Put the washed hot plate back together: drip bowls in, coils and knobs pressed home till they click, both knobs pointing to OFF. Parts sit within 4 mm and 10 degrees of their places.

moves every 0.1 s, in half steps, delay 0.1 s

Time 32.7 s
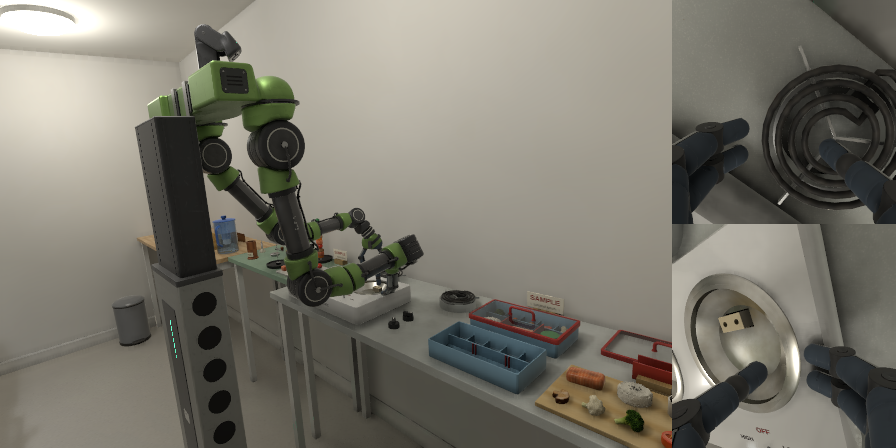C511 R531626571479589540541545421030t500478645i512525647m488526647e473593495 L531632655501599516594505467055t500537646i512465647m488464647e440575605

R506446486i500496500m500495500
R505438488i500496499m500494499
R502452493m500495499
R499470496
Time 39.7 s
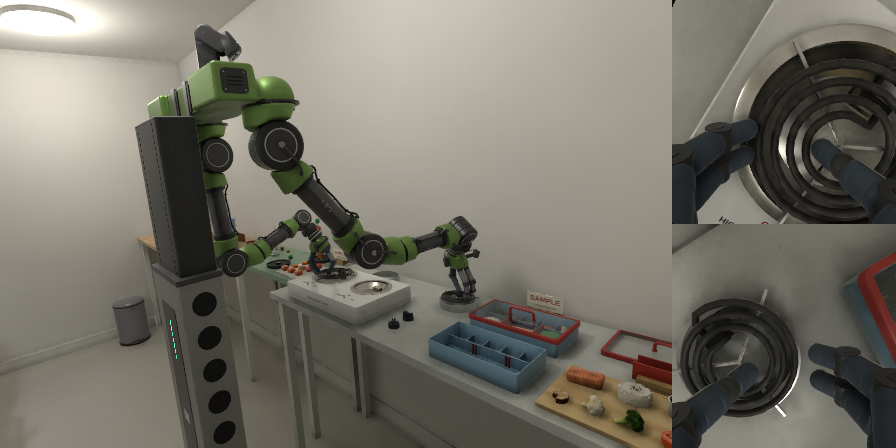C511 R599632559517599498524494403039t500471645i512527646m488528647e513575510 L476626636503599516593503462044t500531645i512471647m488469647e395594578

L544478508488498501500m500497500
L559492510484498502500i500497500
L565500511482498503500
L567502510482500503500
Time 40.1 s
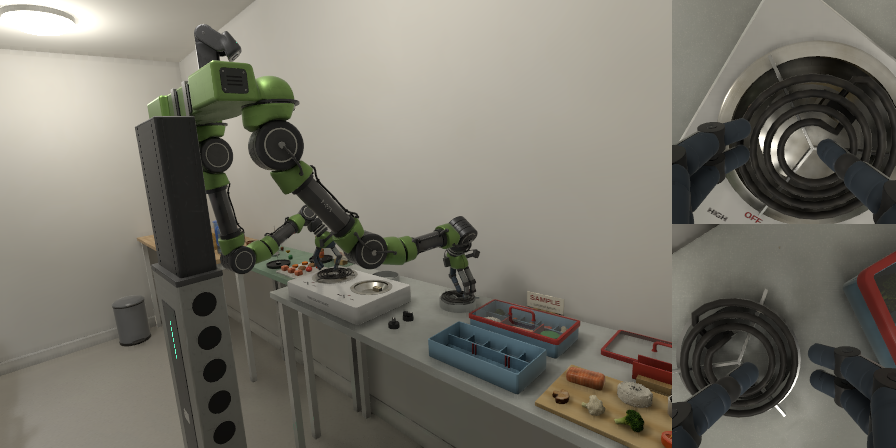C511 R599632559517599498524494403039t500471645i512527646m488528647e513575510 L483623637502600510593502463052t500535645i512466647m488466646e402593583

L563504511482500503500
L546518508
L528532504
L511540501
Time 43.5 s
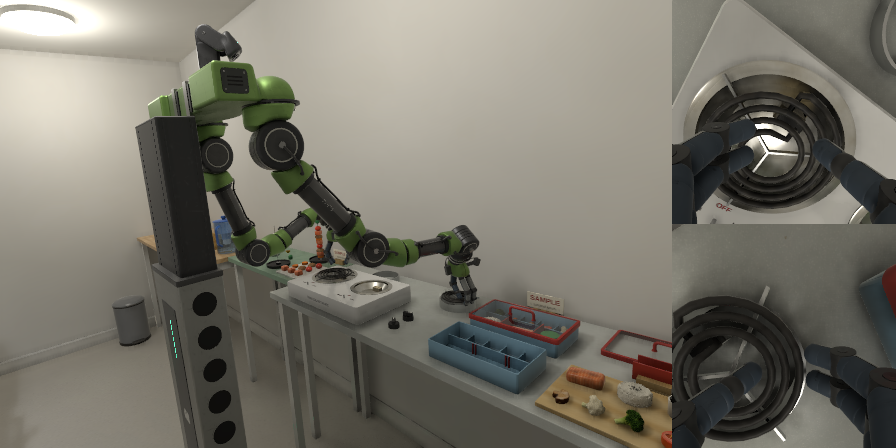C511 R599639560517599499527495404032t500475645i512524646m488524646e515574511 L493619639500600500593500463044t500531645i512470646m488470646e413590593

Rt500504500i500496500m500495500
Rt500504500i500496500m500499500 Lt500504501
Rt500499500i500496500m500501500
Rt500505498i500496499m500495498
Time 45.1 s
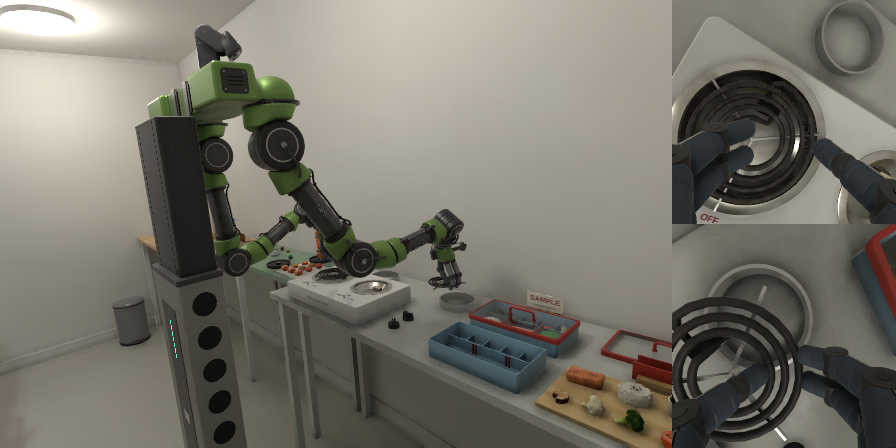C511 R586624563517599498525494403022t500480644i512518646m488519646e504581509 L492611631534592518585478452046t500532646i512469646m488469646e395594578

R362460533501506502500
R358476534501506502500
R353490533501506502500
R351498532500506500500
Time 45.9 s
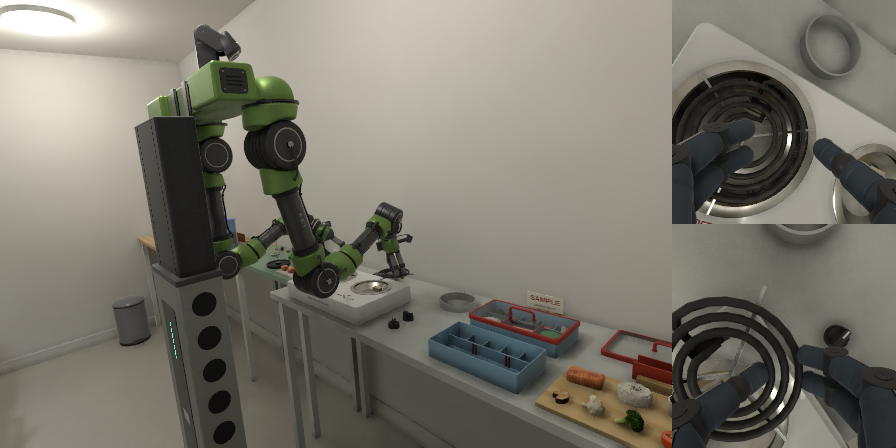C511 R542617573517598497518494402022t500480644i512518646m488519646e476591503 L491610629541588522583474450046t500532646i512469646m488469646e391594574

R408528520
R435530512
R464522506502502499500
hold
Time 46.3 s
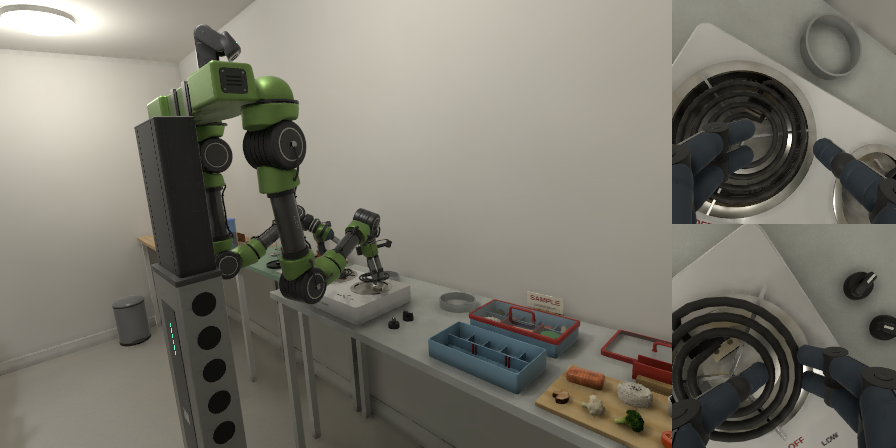C511 R525622577516599496515494401022t500480644i512518646m488519646e467593497 L491610629541588522583474450046t500532646i512469646m488469646e391594574

Rt500527487
hold
hold
R497504497502502501500
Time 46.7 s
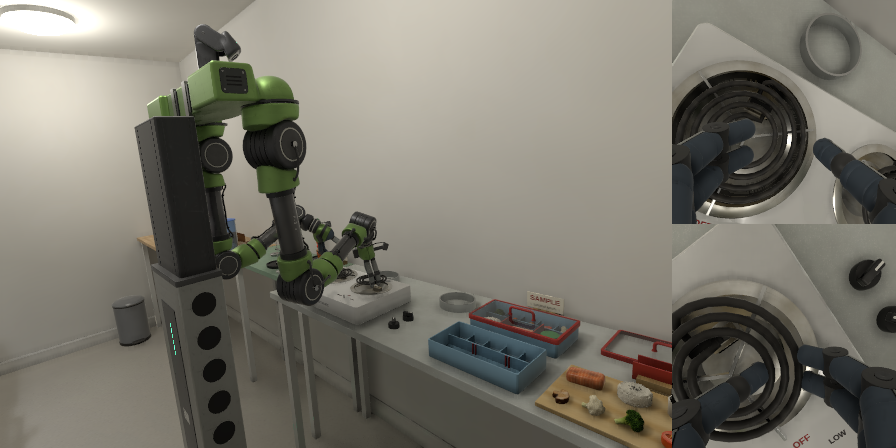C511 R524623578517599496515494401022t500480644i512518646m488519646e467593496 L492610629541588522583474450046t500532646i512469646m488469646e391594574

R499510496503504503500
R499516496
R499516498502504501500
R499518498
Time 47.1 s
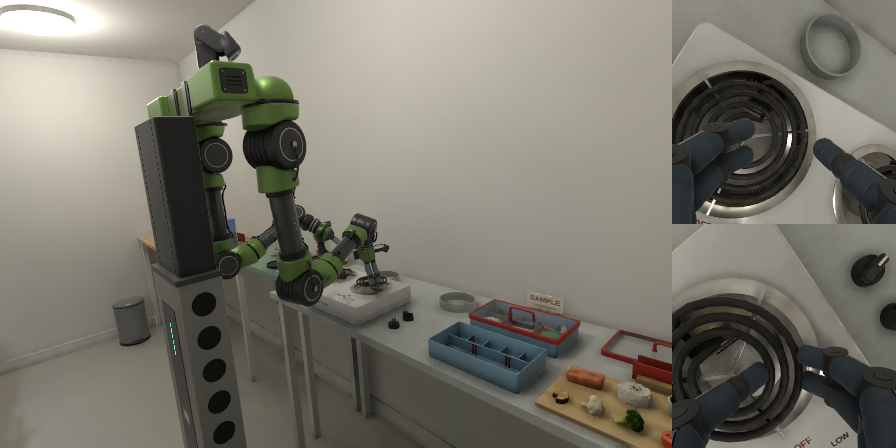C511 R523625577515599497513495401022t500480644i512518646m488519646e466593496 L492610629541588522583474450046t500532646i512469646m488469646e391594574

R498516499
R498512499
hold
hold
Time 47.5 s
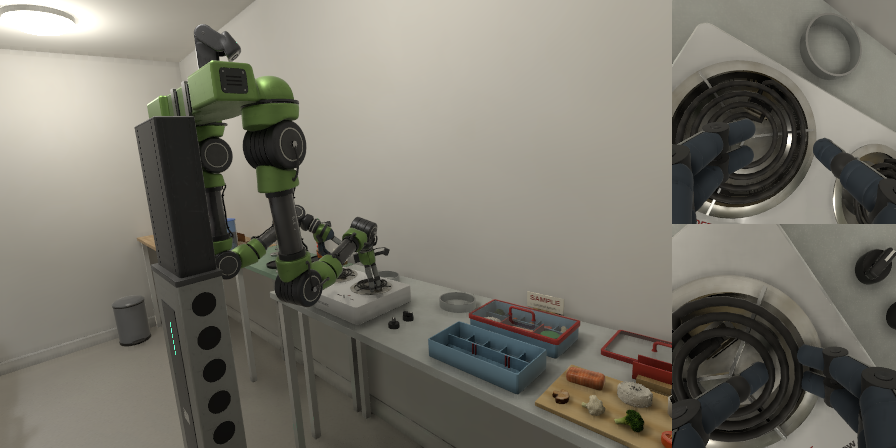C511 R523628577515599497512495401022t500480644i512518646m488519646e466593495 L492610629541588522583474450046t500532646i512469646m488469646e391594574

hold
Rt500521491i500482493m500482493
Rt500507498i500494498m500494498
R499496498t500499500i500501500m500501500
R499492498t500498500i500502500m500502500
R501476502t500497500i500503500m500503500
R502462508501498504500t500497500i500504500m500504500
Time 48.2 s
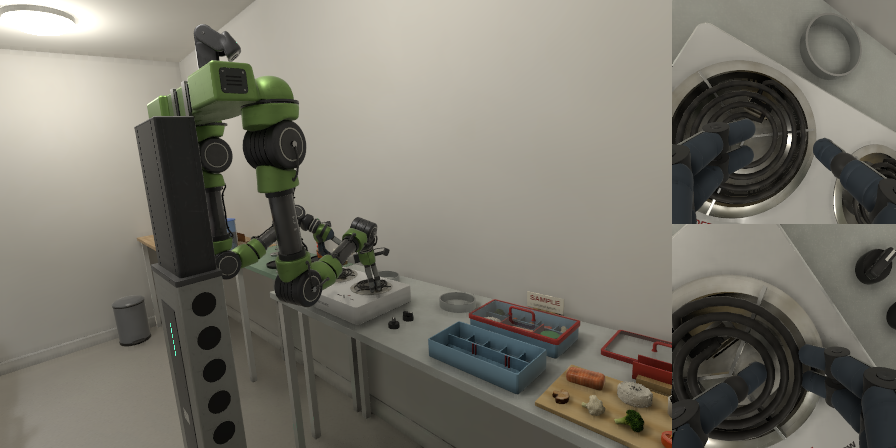C511 R523627577515599497512496401027t500477644i512521646m488521646e466593495 L492610629541588522583474450046t500532646i512469646m488469646e391594574

R510464522501498510500t500492500i500508500m500508500
R517478539503498518500t500494501
R524494549504496522500
R525506553505496524500
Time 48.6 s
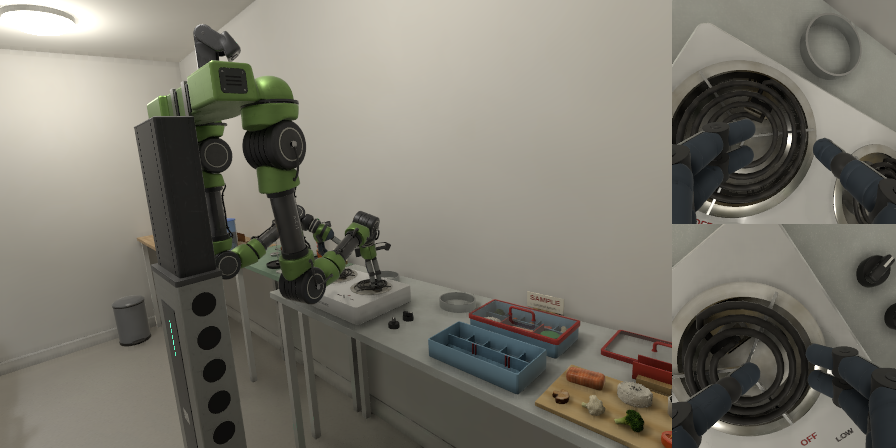C511 R525623580511599498513497401039t500471645i512527646m488527646e469593499 L491610629541588522583474450046t500532646i512469646m488469646e391594574

R520520540503496518500t500499500i500501500
R510534522
R502538508
R500542500t500498501i500500501
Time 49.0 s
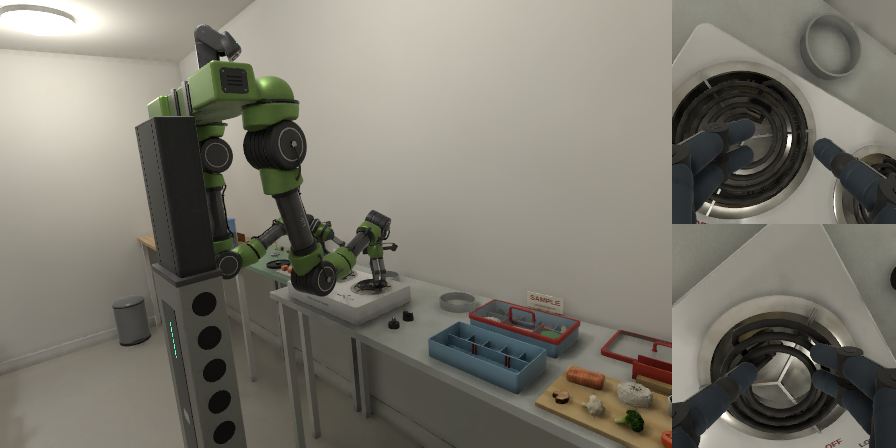C511 R528625587500600500515500401042t500471645i512530646m488530646e476591506 L492610629541588522583474450046t500532646i512469646m488469646e391594574

hold
R500536500t500502501i500498501m500497500
R500516500t500508499i500493500m500492499
R501494498t500513497i500488499m500487498
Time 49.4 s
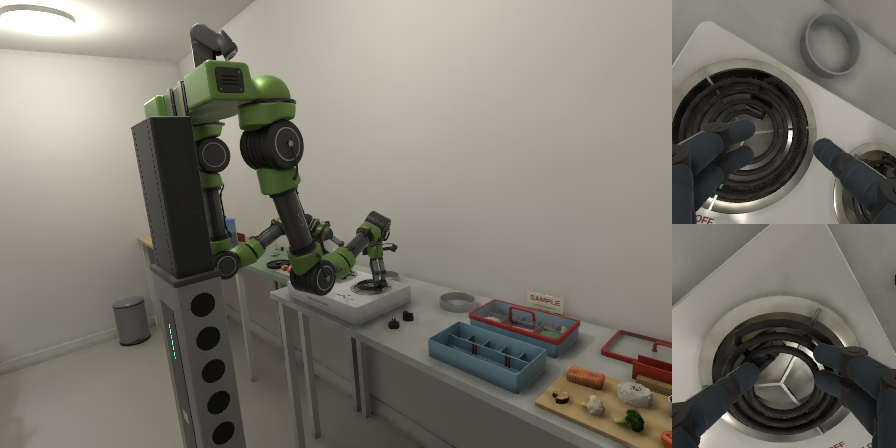C511 R528625588501600501515501401042t500472644i512531645m488532646e476591507 L491609628541588522582474450046t500532646i512469646m488469646e391593574

R501470498t500513497
R501452498t500511497i500490499
R498448501t500488503i500506502m500499500
hold
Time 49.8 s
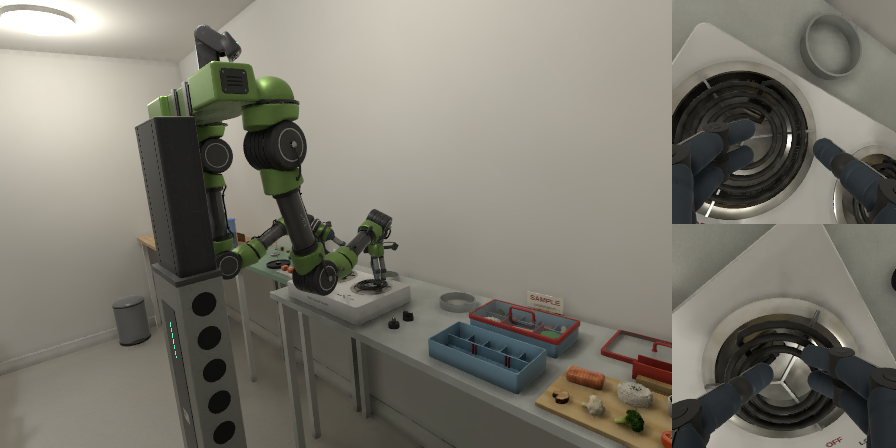C511 R529621588500600500515500401020t500484642i512521645m488521645e477590508 L492610629541589522583474450046t500532646i512469646m488469646e391594574

hold
hold
hold
hold
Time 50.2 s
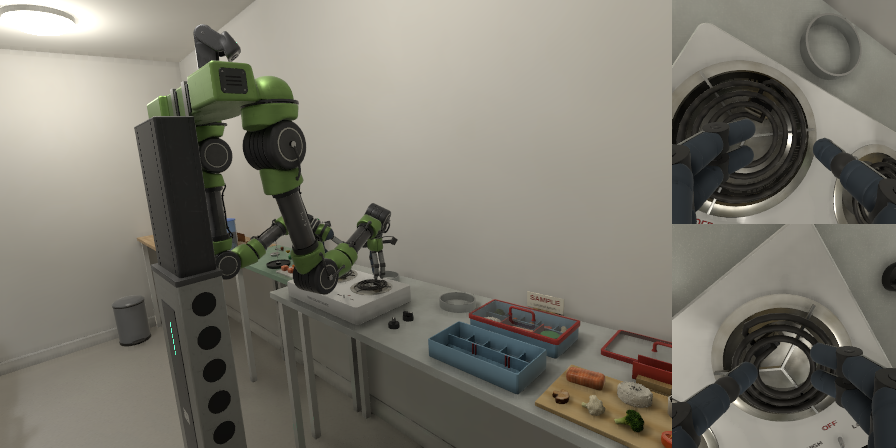C511 R528619588500600500515500401042t500470645i512529647m488529647e477590508 L491610629541588522583474450046t500532646i512469646m488469646e391594574

hold
hold
R509480479503504497500 L482482518500496500500
R519464457509506493500 L465466539502490501500
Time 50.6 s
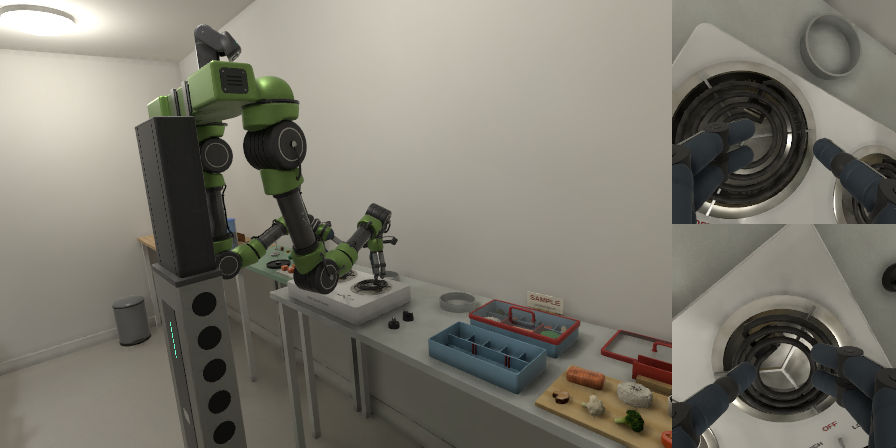C511 R528619588500600500515500401043t500470645i512529647m488529647e477590508 L492610629541588522583474450046t500532646i512469646m488469646e391594574

R536464423520510484500 L446444565502484501500
R549478395528514475500 L431432580503480503500
R559498377525516476500 L424424590503476503500
R560516375516516483500 L420420593503474503500
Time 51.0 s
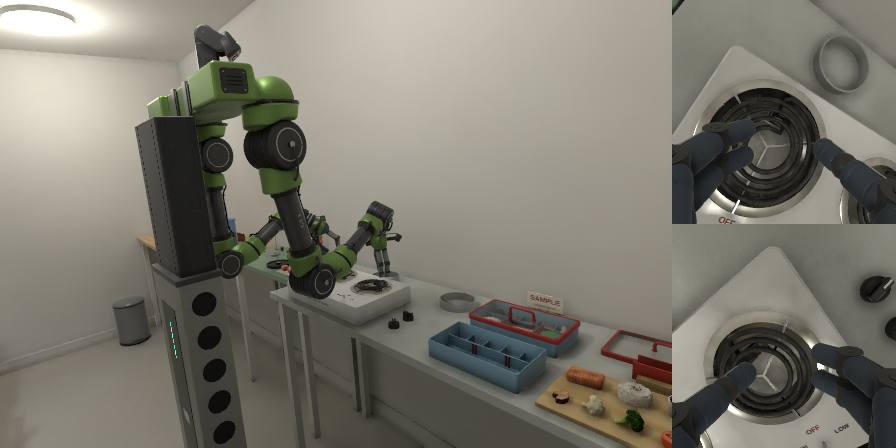C511 R533614579507599508511508401043t500469645i512529647m488529647e473592501 L485603637539589525586475455046t500532646i512469646m488469646e392594575

R558546388501516496500 L420422593505476503500
R553576402490516507500 L426428590505476503500
R546598420481518520500 L438440574505480503500
R539602433476516525500 L453454555502484501500
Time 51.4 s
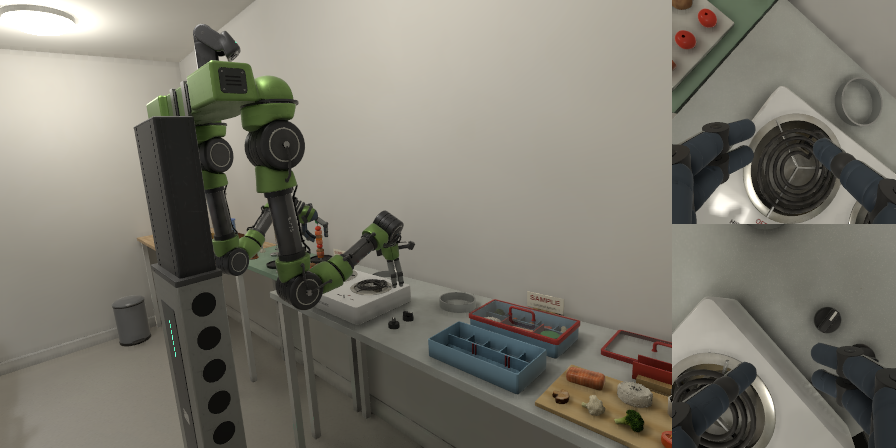C511 R543620561513598513503512401043t500469645i512529647m488529647e467593492 L473591652534588532591477466046t500532646i512469646m488469646e397593581

R528590451479512522500 L472470533
R517570466487508514500 L483484515
R507544479
hold
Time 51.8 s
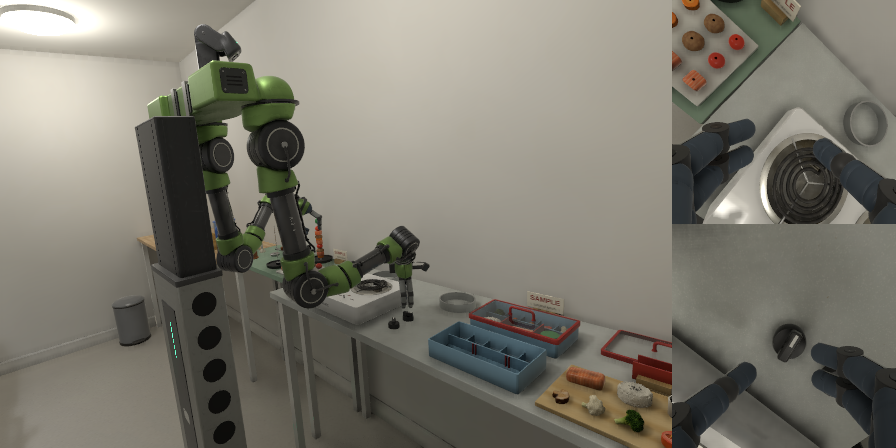C511 R548635552501600501495501400043t500469645i512529647m488529647e471593494 L467585660532588535593477473046t500532646i512469646m488469646e398593586

hold
hold
hold
R502512501498504501500
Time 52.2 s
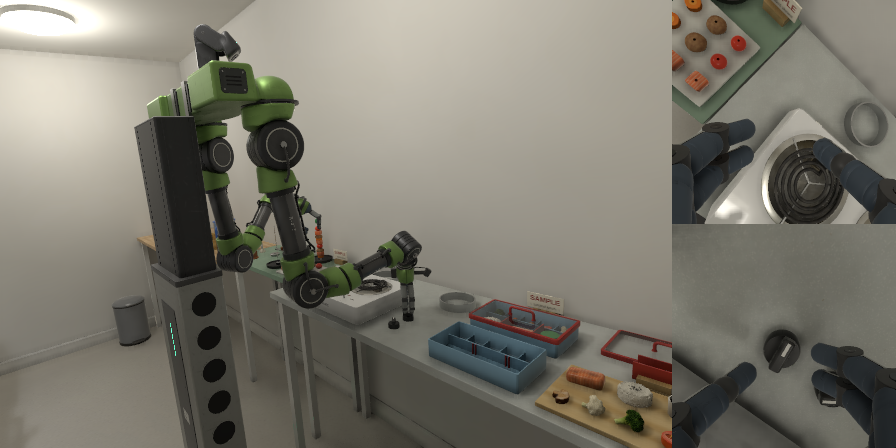C511 R548637550500600501494501400043t500469645i512529647m488529647e470593494 L466585660531588535594478473046t500532646i512469646m488469646e399593586

R503524503498508501500
R503534503
R501534504
R500532500
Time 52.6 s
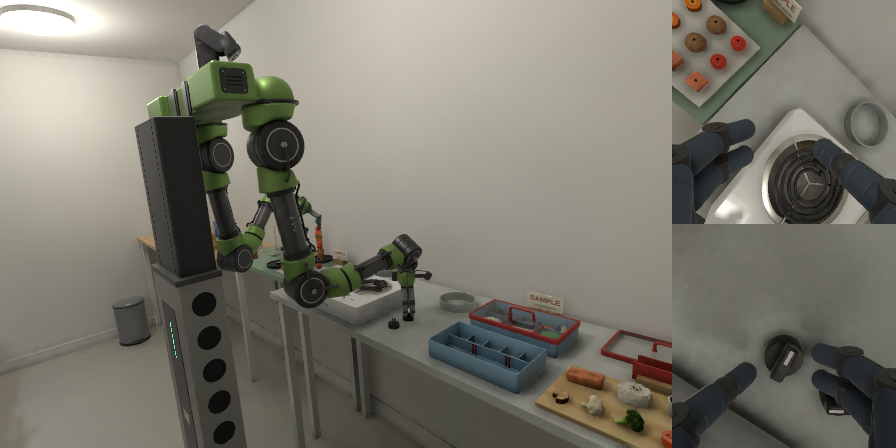C511 R549642551500600500490500400043t500469645i512529647m488529647e471593494 L467585660531588535594478473046t500532646i512469646m488469646e399593586

R500526500
R499518498
hold
hold
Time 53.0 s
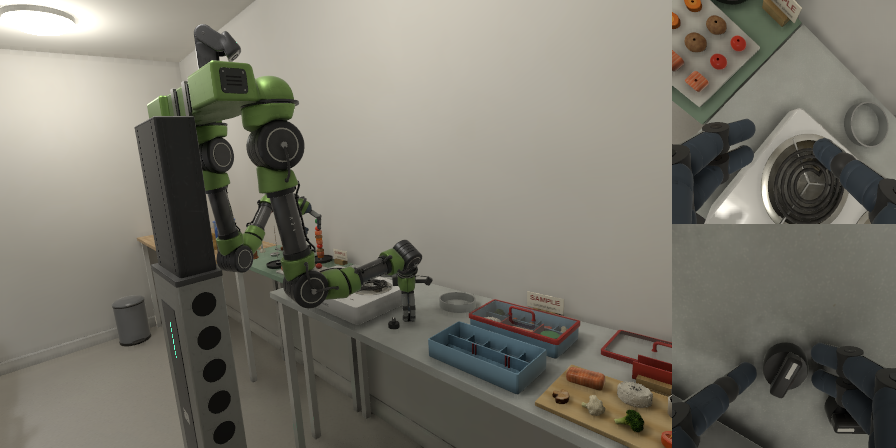C511 R549645551500600500490500400043t500469645i512529647m488529647e471593494 L466585660531588535594478473046t500532646i512469646m488469646e399593586

R498500499
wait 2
Rt500505500i500495500m500495500
hold
Rt500505500i500495500m500495500
Rt500505500i500495500m500495500
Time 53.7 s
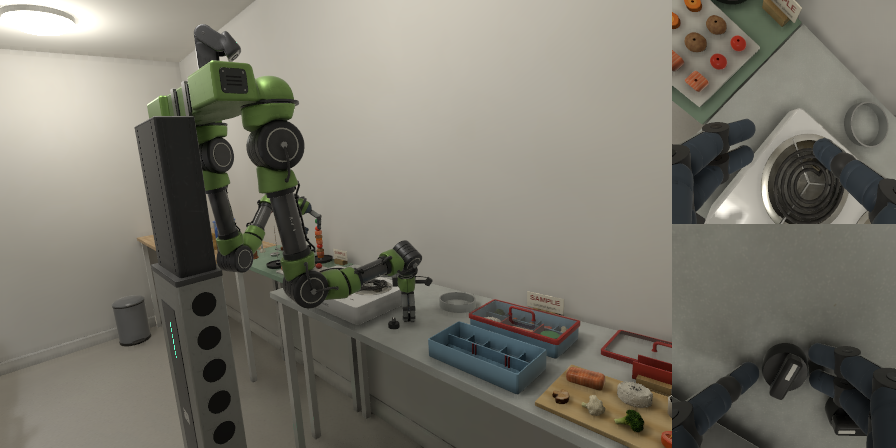C511 R549646551500600500490500400036t500473645i512526647m488526647e470593494 L466585660531588535594478473046t500532646i512469646m488469646e399593586

Rt500505500i500495500m500495500
Rt500499500i500495500m500500499
Rt500509497i500493498m500493498
Rt500528487i500479492m500478492
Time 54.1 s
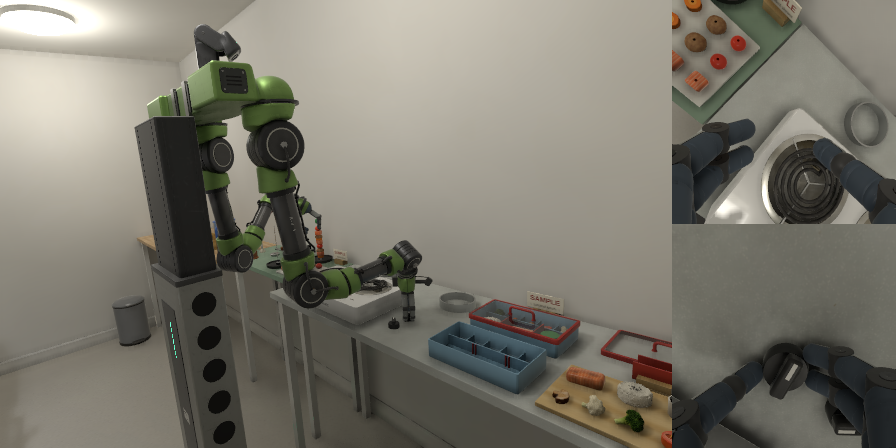C511 R549645551500600500490500400032t500474646i512522647m488524647e470593494 L466585660531588535594478473046t500532646i512469646m488469646e399593586

Rt500542475i500468484m500467485
Rt500535481i500472487m500471488
R498488501t500532484
R494466502t500532484i500471487
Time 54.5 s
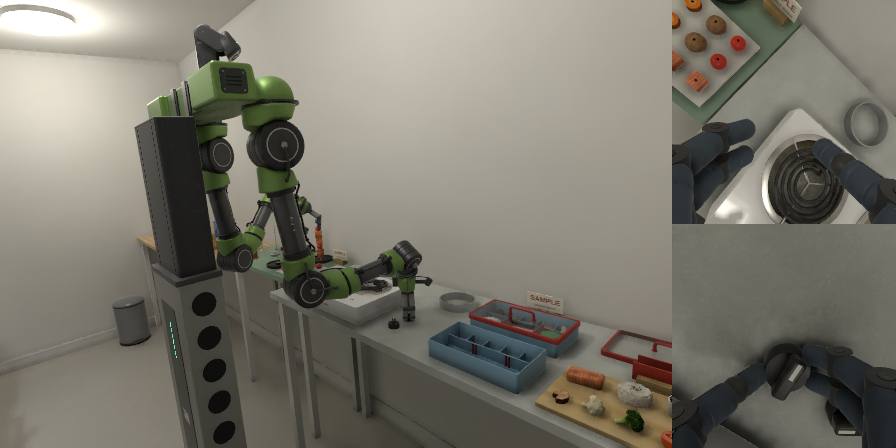C511 R549646551500600500490500400026t500479643i512522647m488523646e470593494 L466585660531588535594478473046t500532646i512469646m488469646e399593586

R484440509501492498500t500533483m500470487
R468414519506478492500i500470486m500469486
R448398529512466482500t500534482i500469486
R430392540521456471500t500535481i500468485m500468486
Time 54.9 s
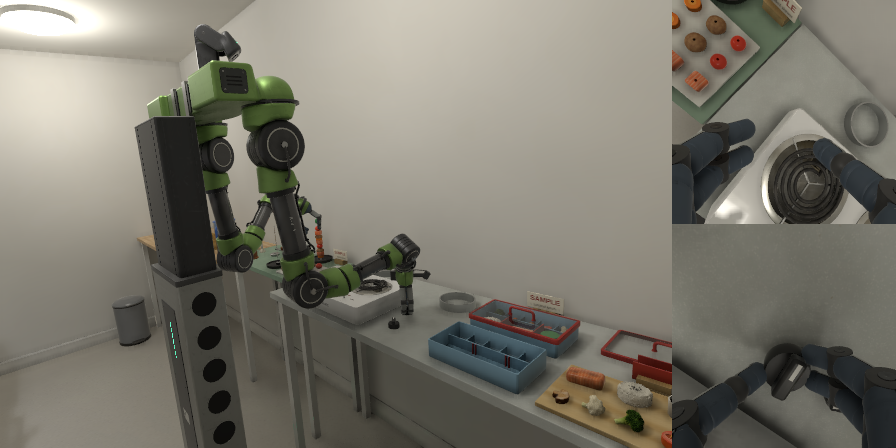C511 R546636553502600501496501400026t500479643i512522647m488523646e469593493 L467585660531588535594478473046t500532646i512469646m488469646e399593586

R412404550528452465500t500538477i500465482m500464483
R398426560531452464500t500541474i500462480m500462481
R386452568531454468500
R379474574528454475500
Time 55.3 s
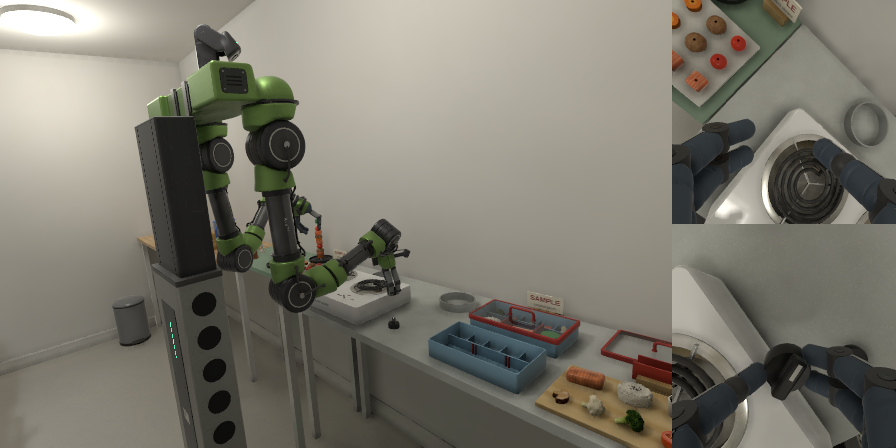C511 R535623560517597515519512403026t500479643i512522646m488522646e460594488 L466585660531588535594478473046t500532646i512469646m488469646e399593586

R378490576522452481500
R379496578514452490500
R379500580507452494500
R377500580503454497500
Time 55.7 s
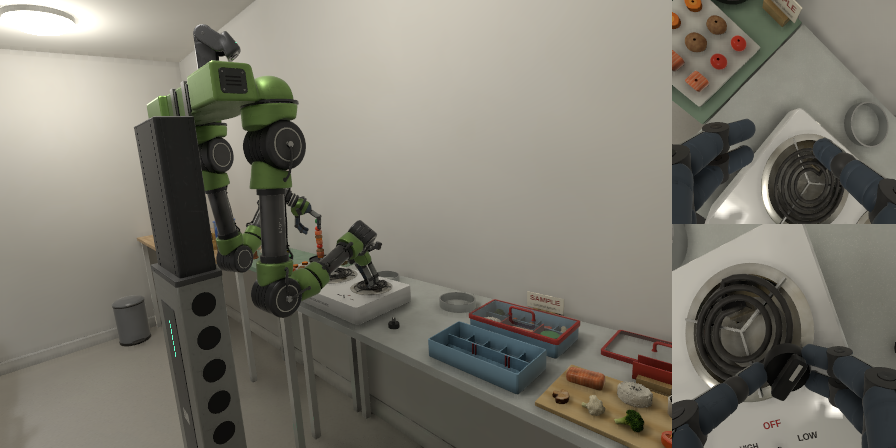C511 R514620574522592533548519414026t500479643i512522646m488522646e453593480 L466585660531588535594478473046t500532646i512469646m488469646e399593586

R377500580498454501500
R378500582492454502500
R378500584481452505500
R379498586469452509500
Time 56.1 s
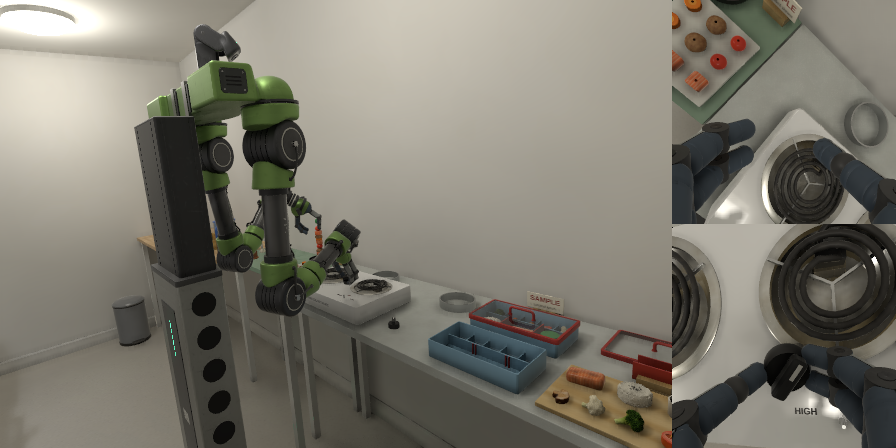C511 R497620586515592536566518427026t500479643i512522646m488522646e457593482 L466585660531588535594478473046t500532646i512469646m488469646e399593586

R377498587459452509500
R377498587452454507500
R382500583454452505500
R391502577457452504500
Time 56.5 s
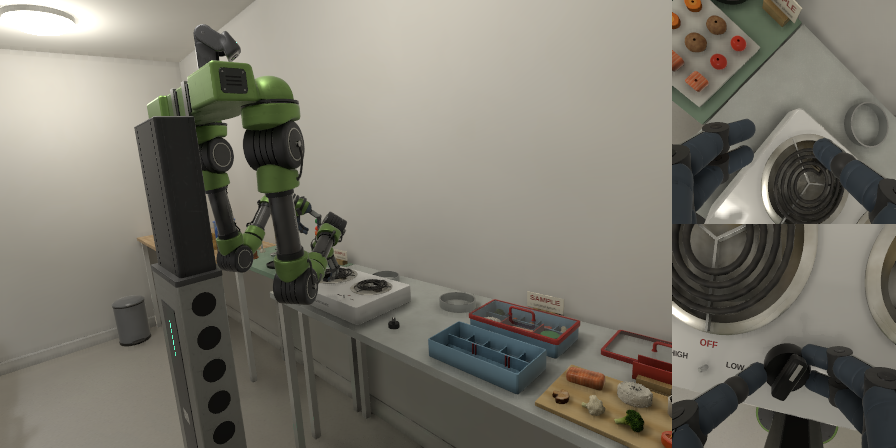C511 R478620599504598520582509444026t500479643i512522646m488522646e465593500 L467585660531588535594478473046t500532646i512469646m488469646e399593586

R409508561468458503500
R433516544480470502500
R459518524
R480514510
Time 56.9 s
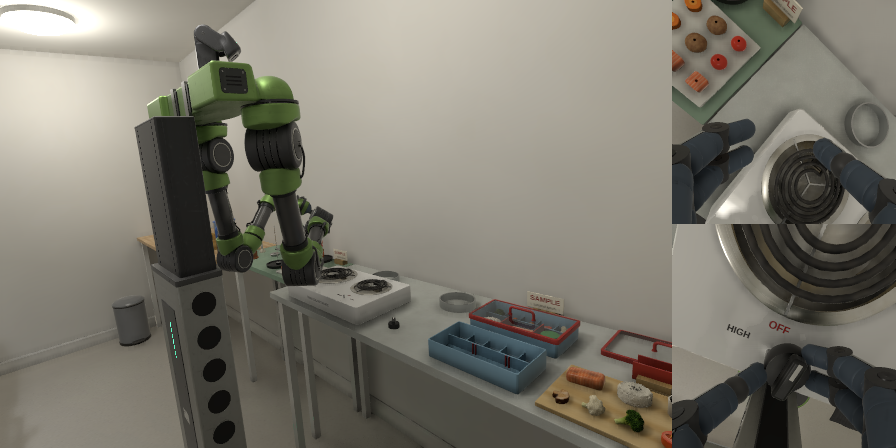C511 R463622610500600501593500463026t500479643i512522646m488522646e466588520 L466585660531588535594478473046t500532646i512469646m488469646e399593586

hold
hold
Rt500540475i500462479m500461480
hold
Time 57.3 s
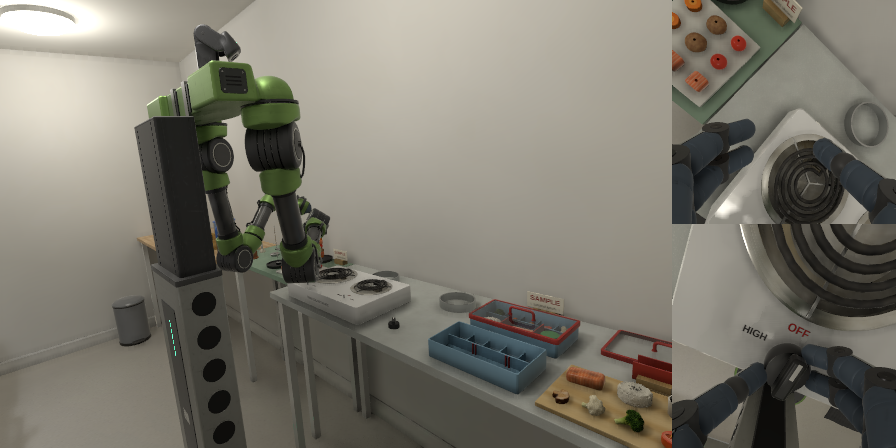C511 R460624612500600499594500466026t500479643i512522646m488522646e466587523 L466585660531588535594478473046t500532646i512469646m488469646e399593586

R499498498
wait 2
R501498496
hold
R501498496
hold
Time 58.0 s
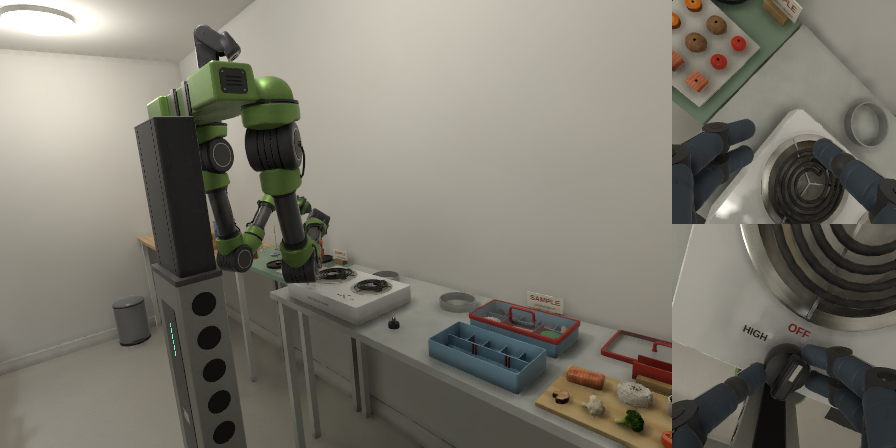C511 R460624612500600499594500466026t500479643i512521646m488522646e466587522 L466585660531588535594478473046t500532646i512469646m488469646e399593586

hold
R499502496502492499500
R496508495502488499500
R496514495502486499500
R498518494
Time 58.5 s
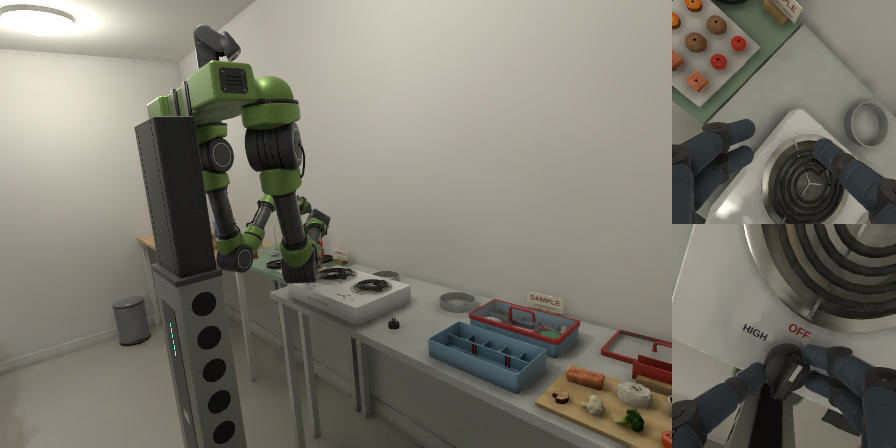C511 R460625611500600500596500471026t500479643i512521646m488522646e466587522 L466585660531588535594478473046t500532646i512469646m488469646e399593586

R499520496500494500500
R499522496
R499526496
R499530496
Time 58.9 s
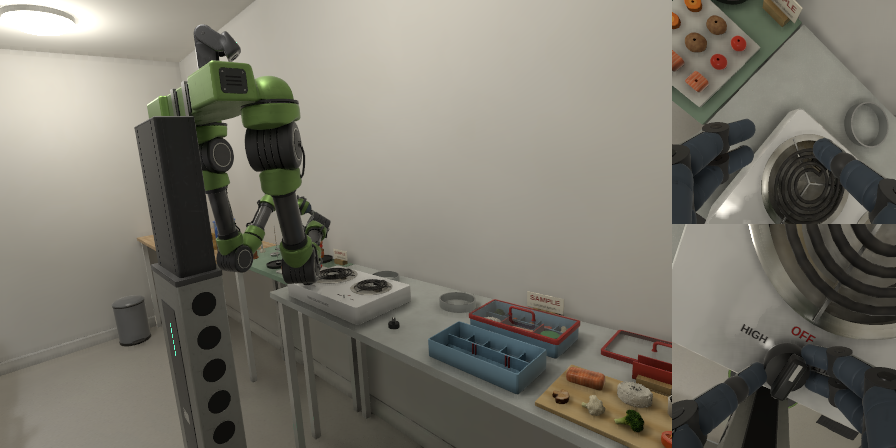C511 R460628611500600500596500473026t500479643i512521646m488522646e466588522 L466585660531588535594478473046t500532646i512469646m488469646e399593586

R501534496
R500540494
R500540494t500542472i500464482m500463482
R498536494
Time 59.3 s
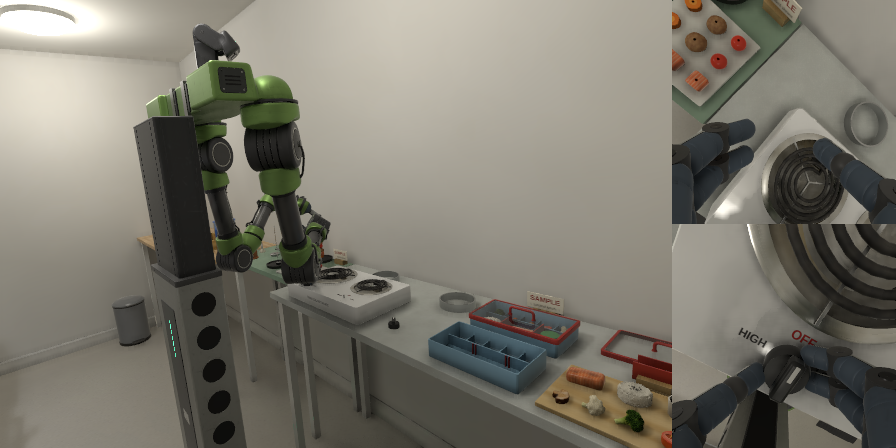C511 R460629611501600501596500473026t500478643i512521645m488522645e466587522 L466585659531588535594478473046t500532646i512469646m488469646e398593586

R498520494
R500504494
R500496494
R500494494
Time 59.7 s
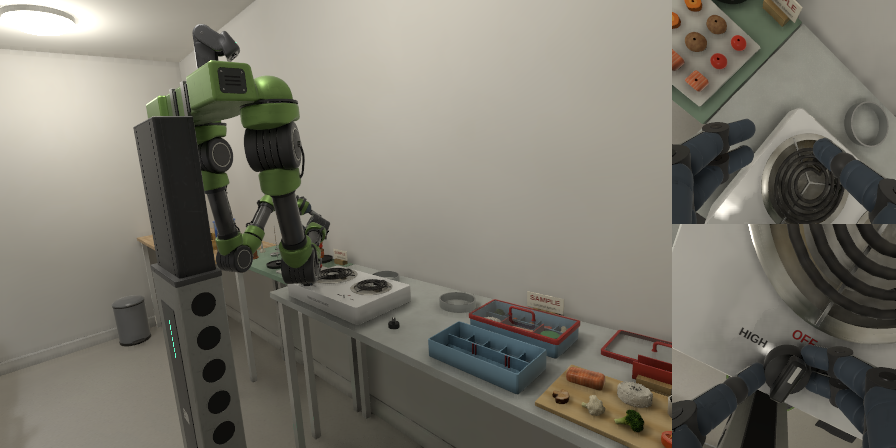C511 R460629611501600500596499473026t500479643i512521645m488522645e466587522 L466585660531588535594478473046t500532646i512469646m488469646e399593586

hold
hold
hold
hold
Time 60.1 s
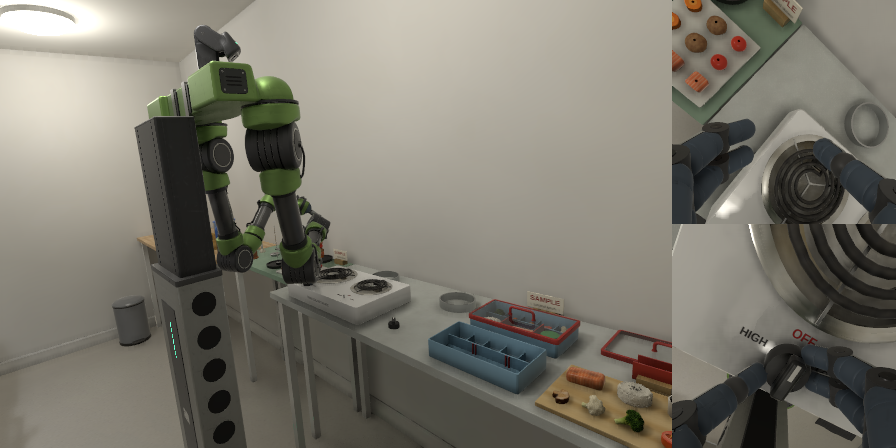C511 R460628611500600500596500473026t500479643i512521646m488522646e466588522 L466585660531588535594478473046t500532646i512469646m488469646e399593586

hold
R501496496t500523490i500480493m500480493
R501494496t500501500i500499500m500499500
Rt500499500i500501500m500501500
R502488493t500498500i500502500m500502500
R512468484502506499500t500498500i500503500m500503500
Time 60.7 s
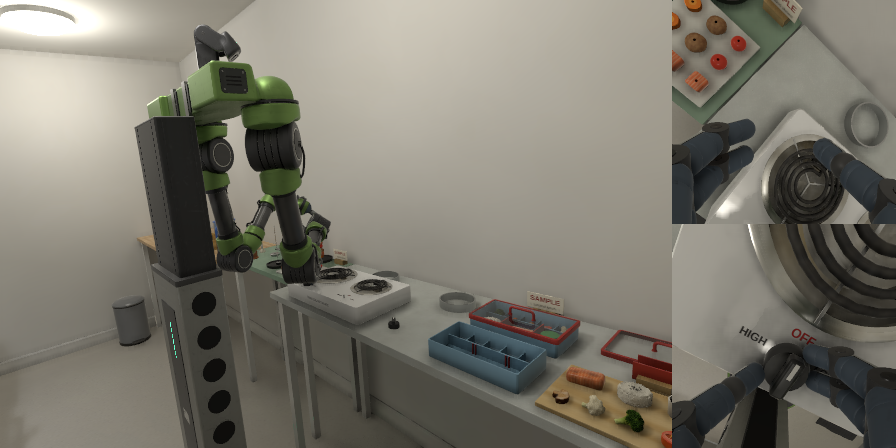C511 R460628611500600500596500473030t500476644i512523646m488524646e466588522 L466585660531588535594478473046t500532646i512469646m488469646e399593586

R530444473505512496500t500495500i500507500m500506500
R557430453512526492500t500493501
R583428433520538488500 L502498493
R599430418525546487500t500496501m500502500 L516498468501502502500
